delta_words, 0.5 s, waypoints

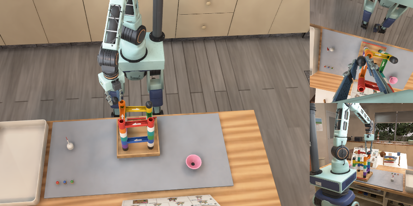R -168 1219 826, -1 100 -1, 83 1 55, 31. Base. Camera 1541, 1 83 55, 100 -1 0

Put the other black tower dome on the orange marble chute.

R right 28 down 11 away 18 tipaway 0 close 31 B500500500
